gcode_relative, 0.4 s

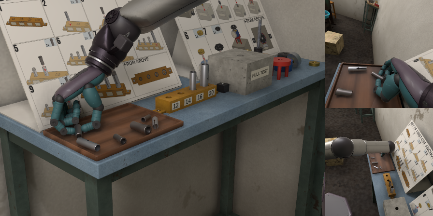R 628 -5 0, -19 17 -97, 66 75 0, 2, tips 18 34 105, 19 58 107, 7 44 71, -10 40 63, -21 39 57. Camera 87 649 364, 45 -82 -34, -88 -48 0

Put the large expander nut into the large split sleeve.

G91 G1 X-3.0 Y-10.1 Z14.8 A-1.8 B-0.8 C0.0 S0.0
M100 (thumb) -0.6 1.3 0.8
M100 (index) 0.1 -1.1 -0.1
M100 (middle) 0.1 0.1 -4.0
M100 (ring) 0.1 0.0 -4.5
M100 (little) -0.4 0.4 -2.5
